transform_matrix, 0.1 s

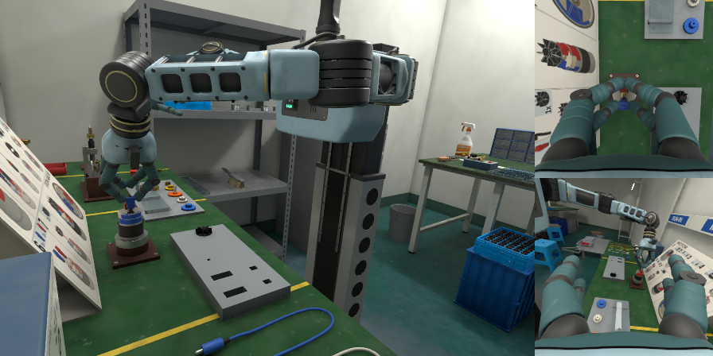R 449 -240 288, 2 100 -7, 98 -1 20, 112, tips 19 -66 131, 19 66 131, -19 66 131, -19 -66 131. L 585 64 135, -1 -43 -90, -100 2 0, 0, tips 18 7 130, 19 -7 130, -19 -14 131, -19 14 131. Base. Camera 680 663 323, -55 -79 -26, -83 55 6
right matrix: -0.200 0.980 0.025 0.449 0.072 -0.010 0.997 -0.240 0.977 0.201 -0.069 0.288; gripper: 0.112; thumb: 0.019 -0.066 0.131; index: 0.019 0.066 0.131; middle: -0.019 0.066 0.131; ring: -0.019 -0.066 0.131
left matrix: -0.019 -1.000 -0.006 0.585 -0.901 0.020 -0.433 0.064 0.433 -0.002 -0.902 0.135; gripper: 0.000; thumb: 0.018 0.007 0.130; index: 0.019 -0.007 0.130; middle: -0.019 -0.014 0.131; ring: -0.019 0.014 0.131
base: 0.000 0.000 0.000

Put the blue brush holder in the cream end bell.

right matrix: -0.201 0.979 0.024 0.449 0.073 -0.010 0.997 -0.240 0.977 0.202 -0.070 0.288
left matrix: -0.019 -1.000 -0.007 0.584 -0.901 0.020 -0.433 0.063 0.433 -0.002 -0.901 0.130; thumb: 0.018 0.005 0.129; index: 0.019 -0.004 0.129; middle: -0.019 -0.010 0.130; ring: -0.019 0.010 0.130
